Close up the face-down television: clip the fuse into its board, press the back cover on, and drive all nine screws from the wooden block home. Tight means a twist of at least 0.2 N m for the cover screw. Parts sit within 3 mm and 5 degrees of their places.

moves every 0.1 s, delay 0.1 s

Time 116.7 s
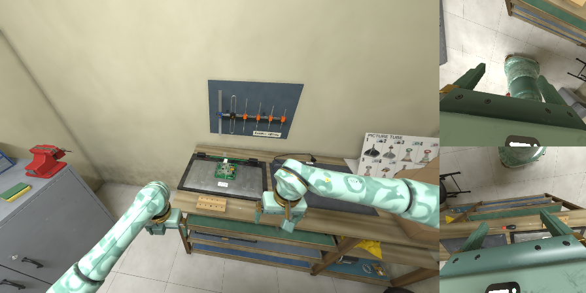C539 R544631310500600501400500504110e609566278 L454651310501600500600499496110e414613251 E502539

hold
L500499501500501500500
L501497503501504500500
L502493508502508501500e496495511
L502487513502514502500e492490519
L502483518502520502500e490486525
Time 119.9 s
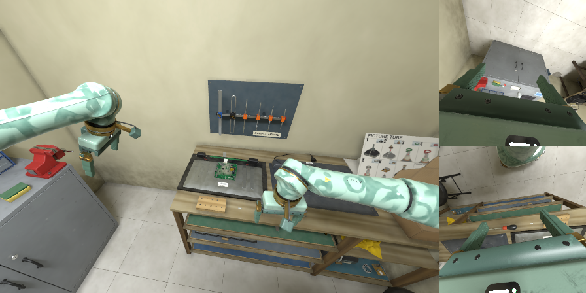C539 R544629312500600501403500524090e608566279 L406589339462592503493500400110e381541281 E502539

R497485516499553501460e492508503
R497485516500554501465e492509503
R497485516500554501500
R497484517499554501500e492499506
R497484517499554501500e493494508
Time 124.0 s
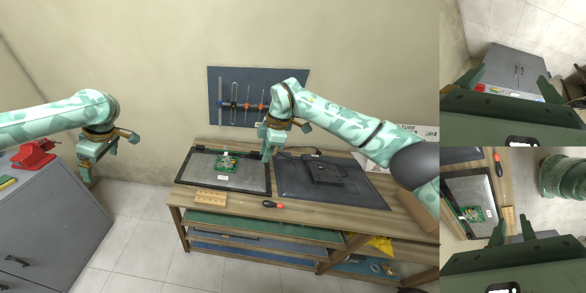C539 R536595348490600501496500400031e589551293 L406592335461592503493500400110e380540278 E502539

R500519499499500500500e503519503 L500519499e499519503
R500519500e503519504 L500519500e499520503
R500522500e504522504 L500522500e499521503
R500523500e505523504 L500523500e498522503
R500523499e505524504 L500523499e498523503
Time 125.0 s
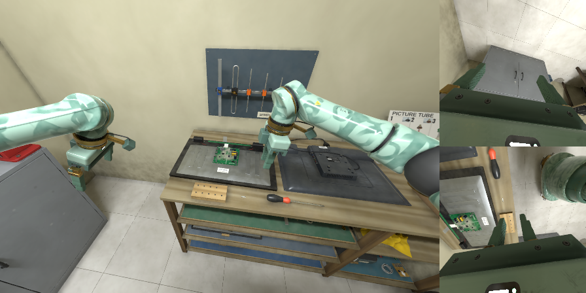C539 R536594340490600500496499400031e593550290 L405591327461592503493500400110e377539273 E502539

R500521499e505523505 L500521499e498521504
R500522499e505524505 L500522499e498522504
R500521500e505523505 L500521500e498522504
R500521499e505522505 L500522499e498522504
R500520499e505521505 L500520499e498521504
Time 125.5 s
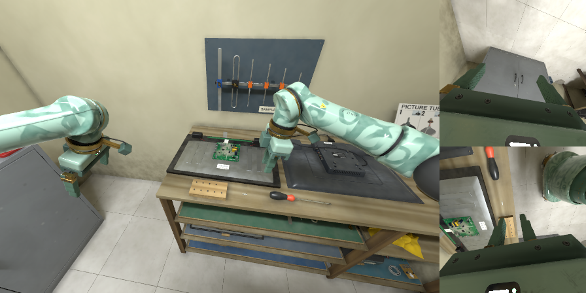C539 R536594335490600500496500400031e596550287 L405591322461592503493500400110e375538269 E502539

R500518499e505520505 L500518499e498520504
R500514499e505518506 L500514499e498518503
R500509499e504513504 L500509499e498513503
R500504499e503506502 L500504499
R500500499501500500500e502500500
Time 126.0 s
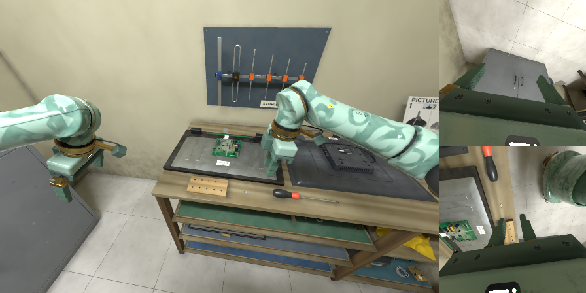C539 R536591330490600500496500400031e597548285 L405588317461592503493500400110e373537266 E502539

hold
hold
hold
E504506
E516525
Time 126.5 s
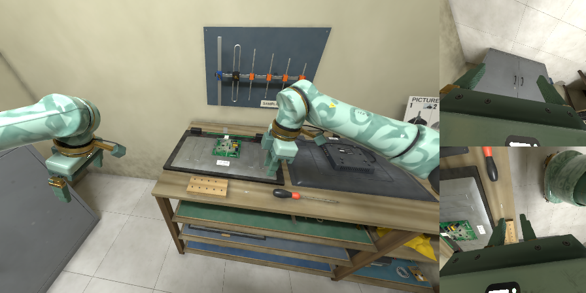C539 R536591330490600501495500400031e598548285 L405588318461592503492500400110e373537266 E503539

E530547
E537558
E531549
hold
hold
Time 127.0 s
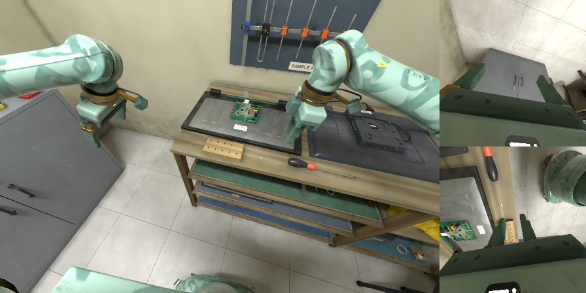C552 R551585326490600502481500402031e606542273 L420582333462592508478500402110e381531287 E511552

hold
hold
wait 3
B501499500
B502496499
B504492499
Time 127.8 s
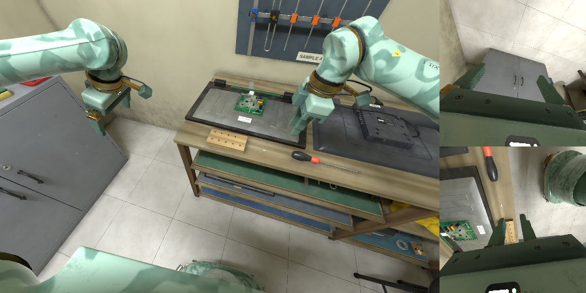C553 R552585326491600502480500402031e607542272 L421582334462592509477500403110e382531289 E511553

B506488499
B508484498
B510480497
B512476497
B514473497
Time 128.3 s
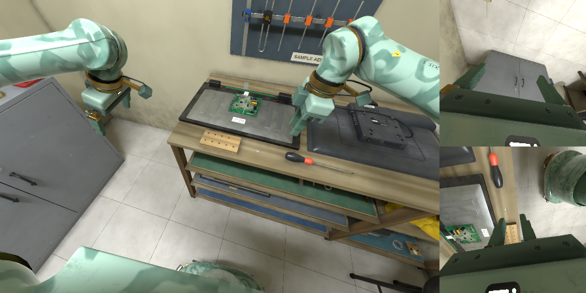C553 R552585326491600502480500402031e608542272 L421582334463592509477500403110e384531289 E511553

B516470496
B518467496
B519464495
B520461495
B521459495
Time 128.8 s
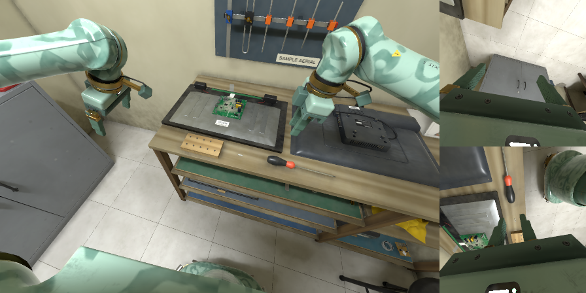C553 R552585326491600502480500402031e609542272 L421582334462592509477500403110e384531289 E511553

B522457495
B522455494
B523453494
B524452494
B525452494
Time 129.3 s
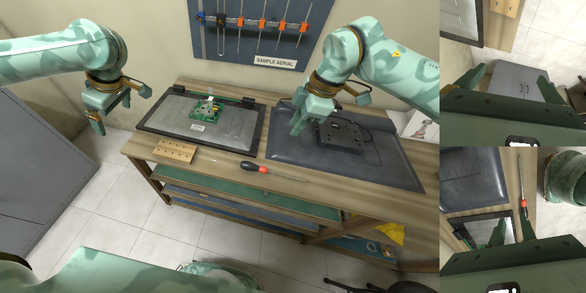C553 R552585326490600502480500402031e609542272 L421582334462592509477500403110e385531290 E511553

B525452494
B525451494
B525451493
B525452493
B525453494
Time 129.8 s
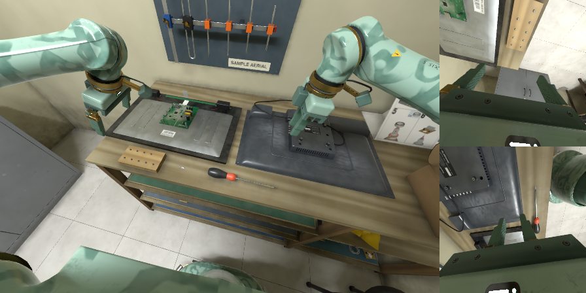C553 R552585326490600502480500402031e609542272 L421582334462592509477500403110e385531290 E511553

B524454495
B523455495
B522457494
B521459494
B519462495
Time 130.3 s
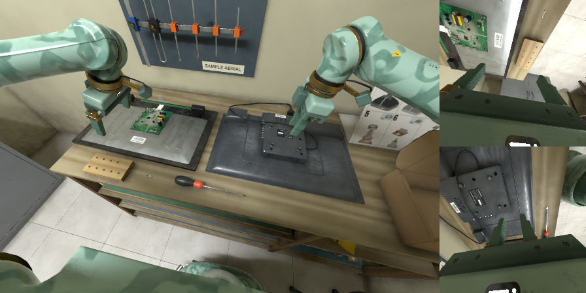C553 R552585326490600502480500402031e608542272 L421582334462592509477500403110e384531289 E511553

B518465496
B517468496
B515471496
B513474497
B511478497
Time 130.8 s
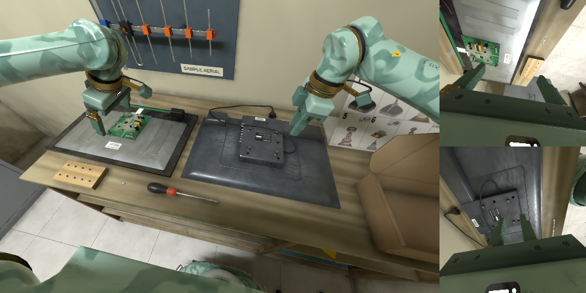C553 R552585326490600502480500402031e608542272 L421582334462592509477500403110e383531289 E511553

B510481497
B508485498
B506489499
B503493499
hold
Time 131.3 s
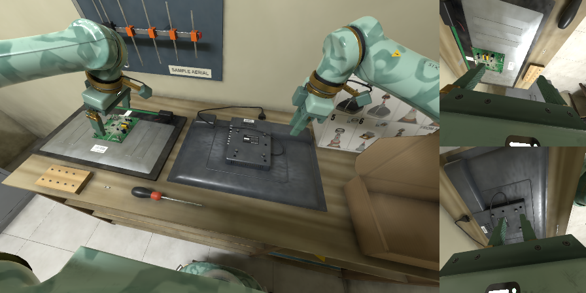C553 R552585326490600502480500402031e606542272 L421582334462592509477500403110e382531288 E511553

hold
hold
hold
hold
L494513486500500500465
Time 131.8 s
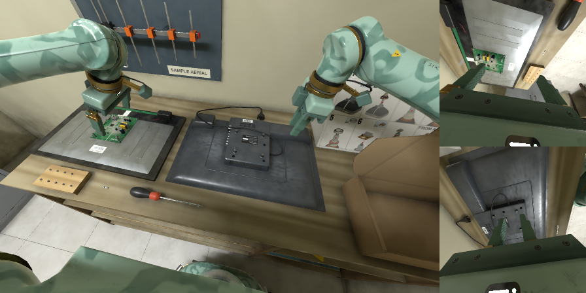C553 R552585326490600502480500402031e606542272 L421582334462592509477500403110e382531288 E511553

L487526473500500500460
L482533467500500500460
L483533467500500500460
L484533467500500500466
L484532468
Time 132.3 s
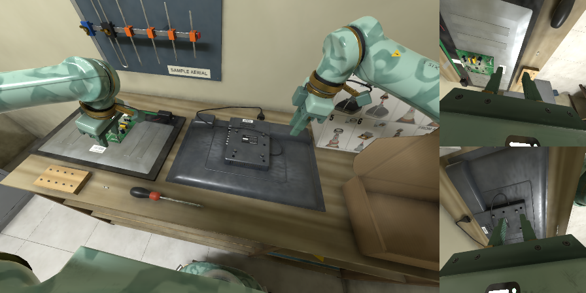C553 R552585326490600502480500402031e606542272 L414596321462592509477500403022e373538277 E511553

L484533467
L484533467
L484532468
L485530470
L490519481
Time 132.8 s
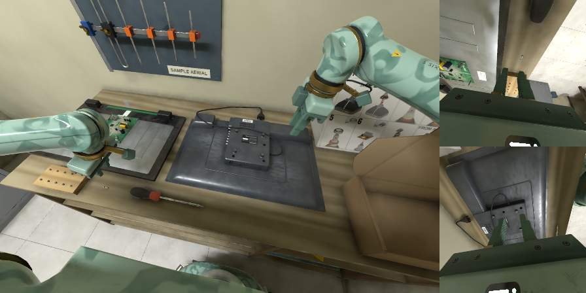C553 R552585326490600502480500402031e606542272 L406614304462592509477500403022e366541264 E511553

L496506492
hold
hold
hold
hold
L491514503500499500500
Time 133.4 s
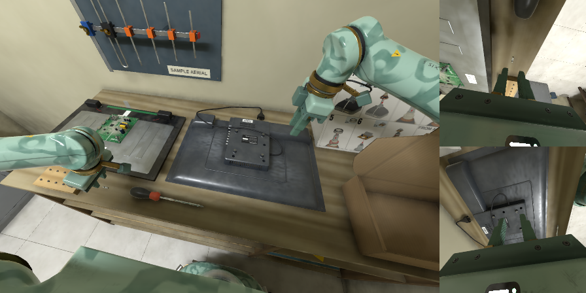C553 R552585326490600502480500402031e606542272 L404617301462592509477500403022e366541262 E511553

L483527505500498500500
L482531505500497500500
L488527503
L494522501
L498518500
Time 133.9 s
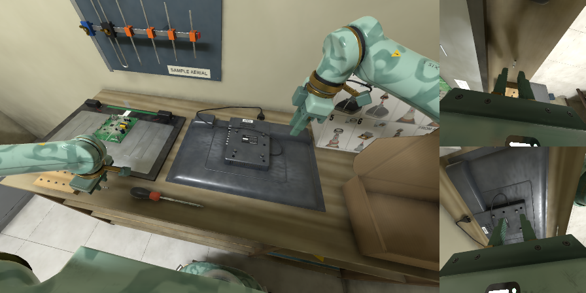C553 R552585326490600502480500402031e606542272 L397630303462592507480500402022e366543264 E511553

L500514500
L500510499
L500509499
hold
hold
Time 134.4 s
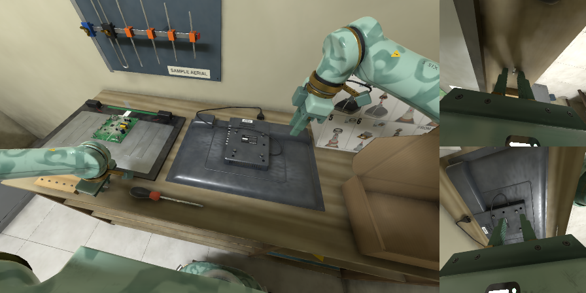C553 R552585326490600502480500402031e606542272 L397633304461592508480501402021e366544265 E511553

hold
L500504499499497499500
L500500498499496499496
L501499499500497499500
L500499499500498500496
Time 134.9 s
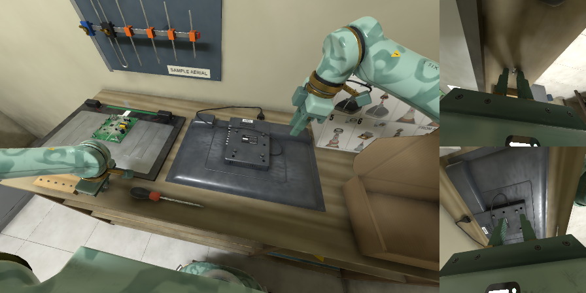C553 R552585326490600502480500402031e606542272 L397633303462592506484500401017e367544265 E511553

hold
L500499499500500500496
hold
L500499499500500500497
hold
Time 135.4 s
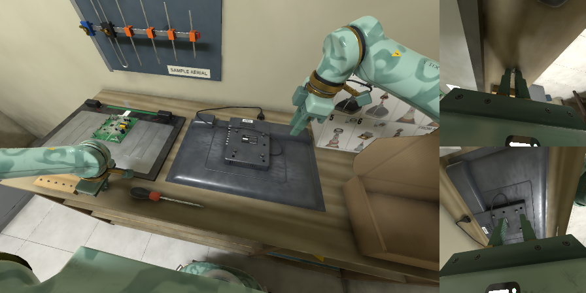C553 R552585326490600502480500402031e606542272 L397633303462592506485500401005e367544265 E511553

L500500500500500500497
hold
hold
hold
L500481501
L500463504500500500505
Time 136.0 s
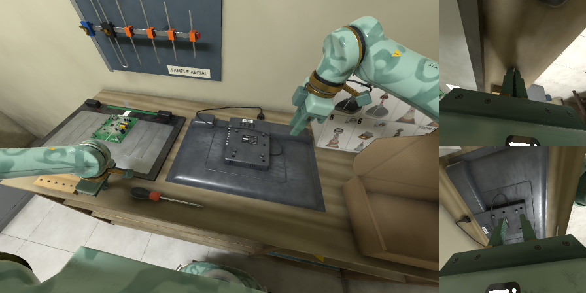C553 R552585326490600502480500402031e606542272 L397630303461592506484500401004e366543264 E511553

L501457513
L500464526500501500500
L499477540500502500500
L500490548500502500500e512501528
L500496552500502500500
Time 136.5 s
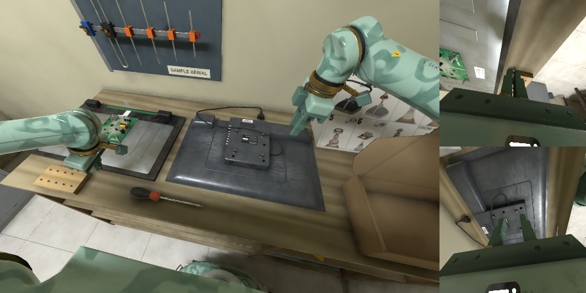C553 R552585326491600502480500402031e606542272 L397615318462592506482500402004e368541268 E511553

L499497553501503501500
L499499551501503500500
L500499552501503500500
L500499553
L500498549501502500500
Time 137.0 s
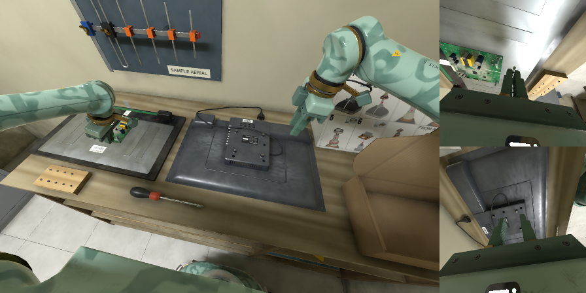C553 R552585326491600502480500402031e606542272 L397614346462592508478499402004e378543284 E511553

L500499531
hold
hold
hold
hold
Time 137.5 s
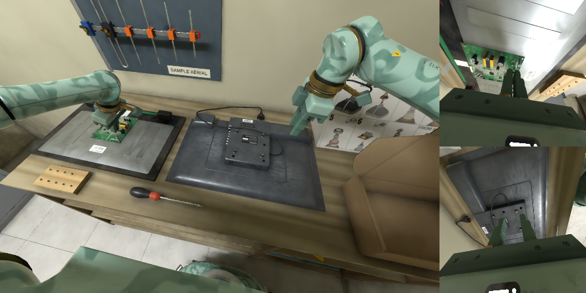C553 R552585326490600502480500402031e606542272 L397614354462592509477500403004e382544288 E511553

hold
L489510502
L479520505500501500500
L482522504
L492516502
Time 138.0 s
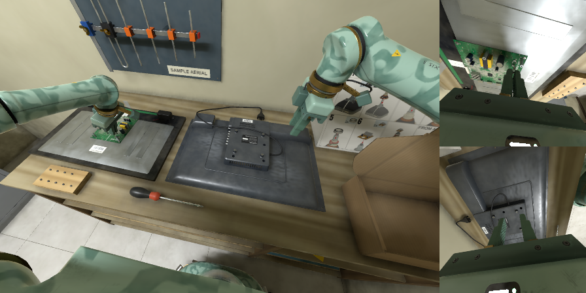C553 R552585326490600502480500402031e606542272 L392621355463592509477500403004e382547288 E511553

L498509500
hold
L500500499
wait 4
L500499499
hold
hold
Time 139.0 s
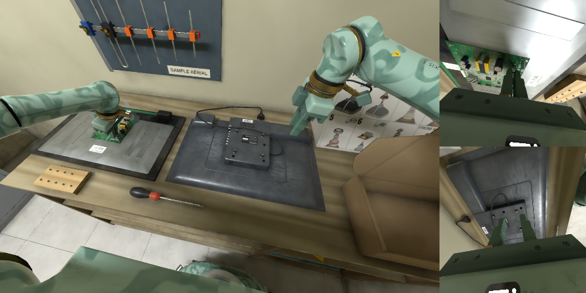C553 R552585326490600502480500402031e606542272 L391623355463592509476500403004e382548288 E511553

hold
L500500500
L500501500
L500503499
L500505499
L500507499
L500508500e503500503
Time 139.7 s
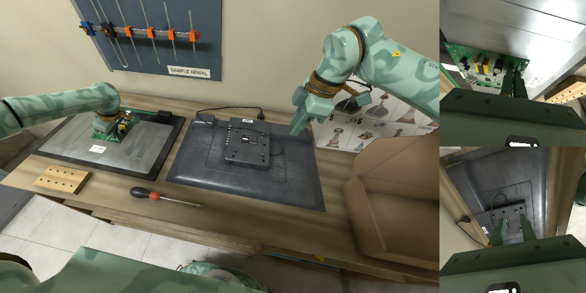C553 R552585326490600502480500402031e606542272 L391624355462592509476500403004e383549289 E511553

L500508500500500500500
L500507500500500500505
hold
hold
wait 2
L500503499500500499490
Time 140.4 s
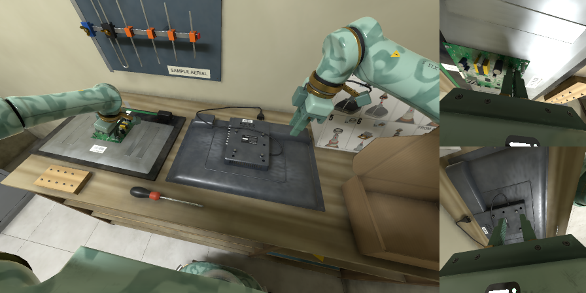C553 R552585326490600502480500402031e606542272 L391625356461592510477500403004e383548290 E511553

L500500499500500499510
L500500500499500499508
hold
hold
hold
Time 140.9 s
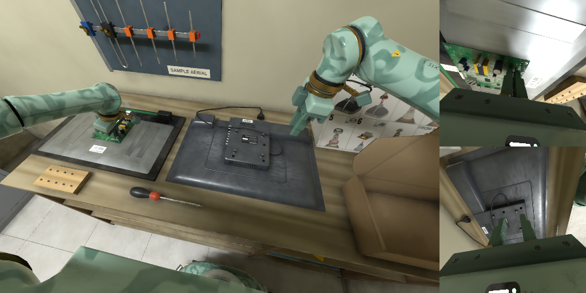C553 R552585326490600502480500402031e606542272 L391625355462592509477500403005e383548289 E511553

hold
L500499499
hold
hold
hold
L500497500
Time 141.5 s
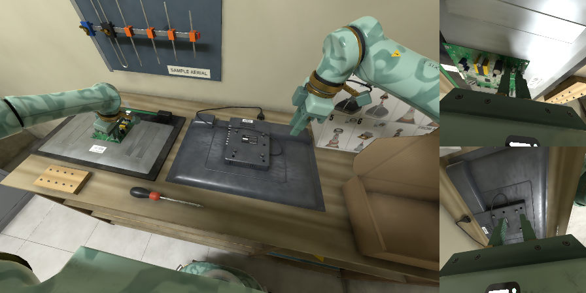C553 R552585326490600502480500402031e606542272 L391625355462592509477500403012e383548289 E511553

L499495500
L499493500
L499494500
hold
L500498499
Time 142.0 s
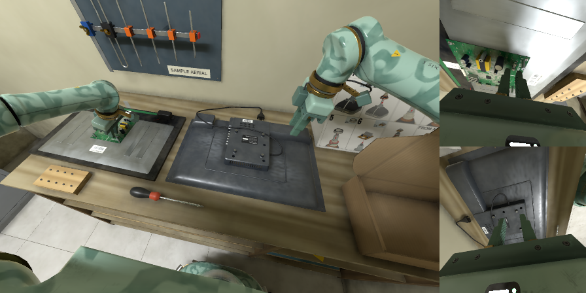C553 R552585326490600502480500402031e606542272 L391622355462592509477500403012e383547289 E511553

L500499499500500500488
hold
hold
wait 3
L500501500
L500503500
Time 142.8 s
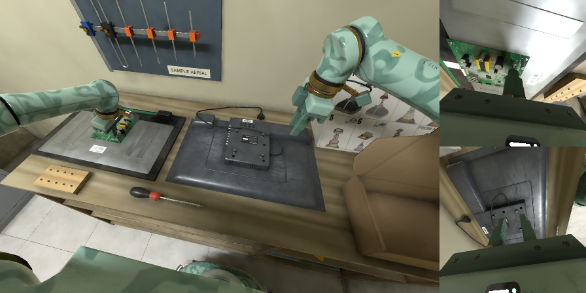C553 R552585326490600502480500402031e606542272 L391622355462592509477500403000e383547289 E511553

L500504499
L500504499
L500505499
L500507500
L500510500500500500500
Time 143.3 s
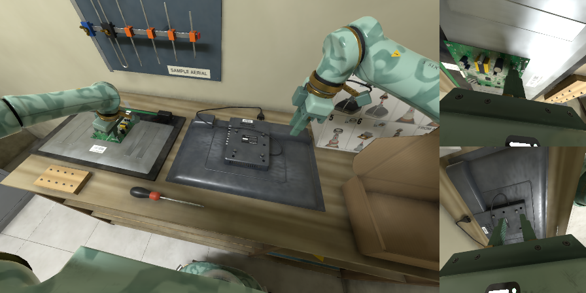C553 R552585326490600502480500402031e606542272 L391624356462592509477500403000e383548289 E511553

L499513499
L499512499
hold
hold
L500505499
L500497499
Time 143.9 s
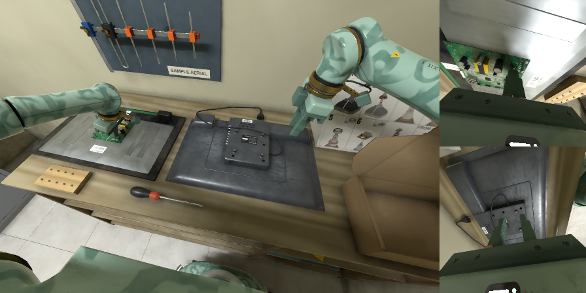C553 R552585326490600502480500402031e606542272 L391624356462592509477500403000e383548289 E511553

L501488499
L505479499
L518475495
L528478493
L522486495
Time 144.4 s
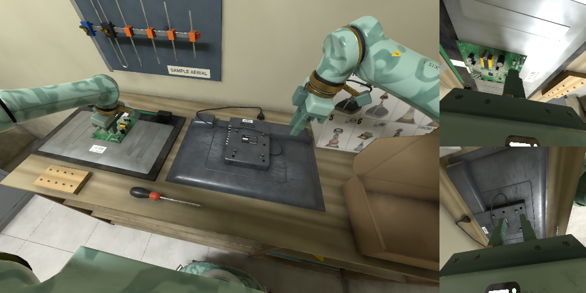C553 R552585326490600502480500402031e606542272 L397615354462592509477500403000e382545289 E511553

hold
L501500499
hold
hold
hold
R490516500 L527495495500500497529
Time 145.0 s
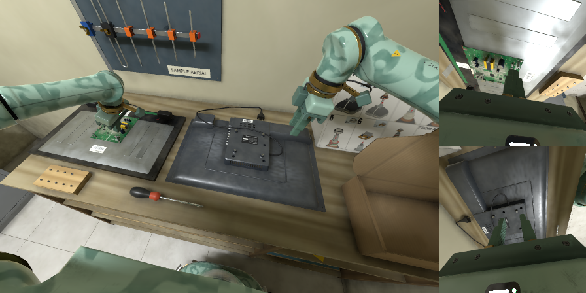C553 R552585326490600502480500402031e606542272 L400614353462592509477500403000e383544289 E511553

R479533501 L554490490499500493530e511494512
R475541502 L567489488498499492500e517493517
R475541502 L567491488498499492500e521496519
R474540501 L567493487498499491500e523497519
R476537501 L567495487498499491500
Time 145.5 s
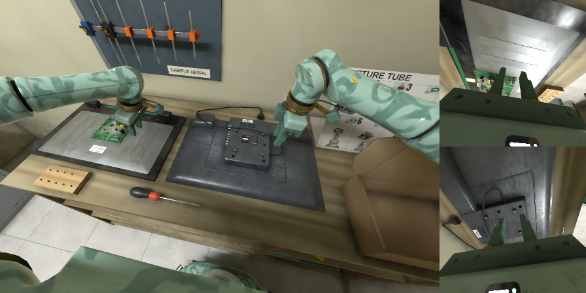C553 R541602327491600502480500402031e598554276 L427610348473596507477501403030e391542297 E511553

R485523501 L568497488498499491500
L569499488498500491500
L568500487498500491500
L567501487498500491500
L568501487498499491500
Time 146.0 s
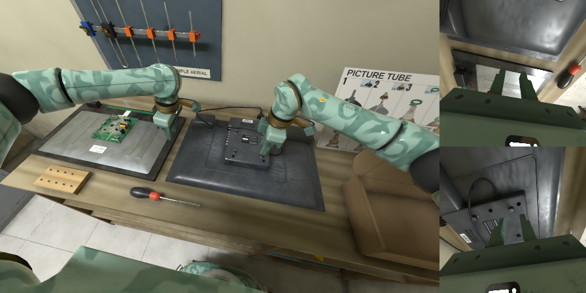C553 R536610328491600502480500402031e595558276 L463609342488599503478500402030e408543307 E511553

L567501487498499491500
L568501487498499491500
L567501488498500491500
L568501488499500491500
L562500489499499491500
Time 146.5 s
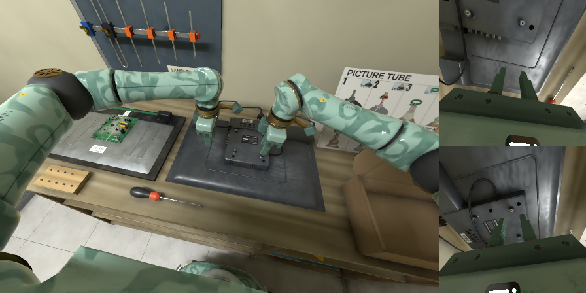C553 R536610328490600502480500402031e595558276 L498610335503600499479499402030e430547312 E511553

L541500492
L515500497500500497500
hold
L498499501
hold
